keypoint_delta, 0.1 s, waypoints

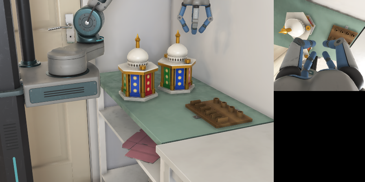R 229 242 1474, -3 100 5, -12 5 -99, 37, tips 0 -28 158, 28 0 157, 0 28 157, -28 0 158. Base. Camera 1304, 0 33 95, 100 1 0

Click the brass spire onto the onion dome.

R515501458506503489506498489t500500499i500500500m500500500r500500500 B500500500
